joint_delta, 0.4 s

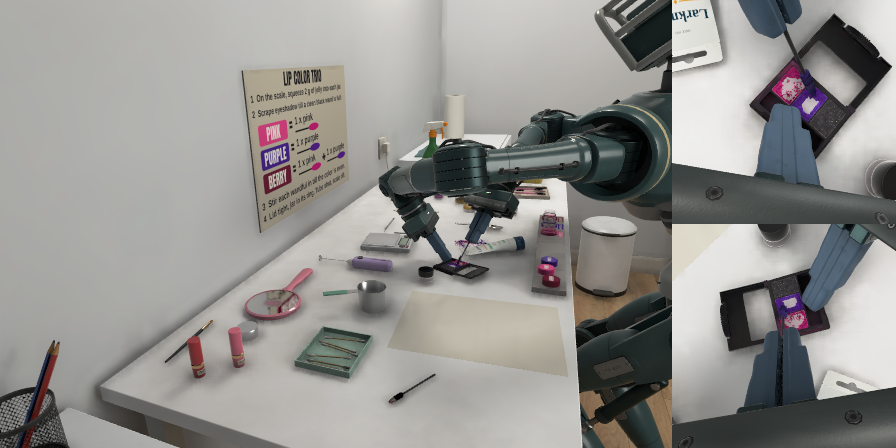R joints 88 -12 -98 93 -111 45 30, 295 284 65, 5 65 -75, 100 -9 -1, 2. L joints 96 69 -112 98 -61 94 -126, 335 333 24, -51 -27 -82, -47 88 0, 0. Torso joints 258. Base. Camera -275 1166 458, 73 -60 -32, -65 -76 -5

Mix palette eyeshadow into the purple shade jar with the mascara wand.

R498496503463533496453498 L495500497500496491498500 B500500500
